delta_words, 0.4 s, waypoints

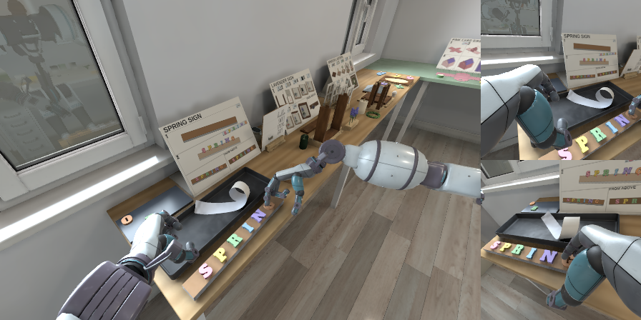R 124 580 507, -29 73 -62, -83 14 54, 54, tips 21 6 153, 23 107 155, 8 55 93. L -150 473 315, 43 79 45, 61 11 -78, 25, tips 24 -27 133, 25 -89 135, 9 -54 93. Base. Camera 633, -2 60 80, 100 3 0

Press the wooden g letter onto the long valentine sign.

R right 1 down 5 near 1 tipnear 1 tipright 1 open 2t500500500i497504500m500500500 L left 30 up 13 near 25 cw 2 open 1t500500500i500500500m500500499 B500500500
